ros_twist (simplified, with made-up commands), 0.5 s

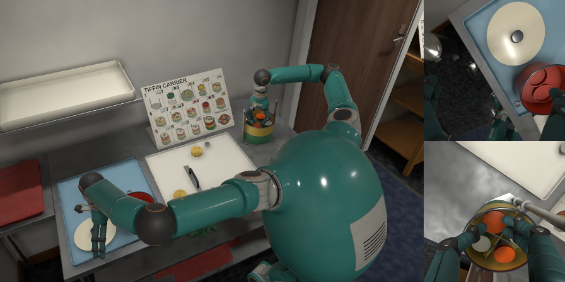R 468 -214 918, -1 1 -100, 94 33 0, 26, tips 0 -22 145, 12 21 147, -12 21 147. L 371 588 910, 1 -1 -100, 71 -70 1, 126, tips 0 96 131, 12 -95 133, -12 -95 133. Base. Camera -344 722 1844, 59 -48 -65, -64 -77 -1

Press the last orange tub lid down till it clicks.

right_twist: {linear: {x: 0.000, y: 0.000, z: -0.024}, angular: {x: 0.00, y: 0.00, z: 0.00}}
right_gripper: {position: 0.022}
right_thumb: {thumb_x: 0.000, thumb_y: 0.003, thumb_z: -0.001}
right_index: {index_x: 0.000, index_y: -0.003, index_z: -0.001}
right_middle: {middle_x: 0.000, middle_y: -0.003, middle_z: -0.001}
left_twist: {linear: {x: 0.000, y: 0.000, z: 0.000}, angular: {x: 0.00, y: 0.00, z: 0.00}}
left_gripper: {position: 0.126}
left_thumb: {thumb_x: 0.000, thumb_y: 0.000, thumb_z: 0.000}
left_index: {index_x: 0.000, index_y: 0.000, index_z: 0.000}
left_middle: {middle_x: 0.000, middle_y: 0.000, middle_z: 0.000}
cmd_vel: {linear: {x: 0.000, y: 0.000}, angular: {z: 0.000}}
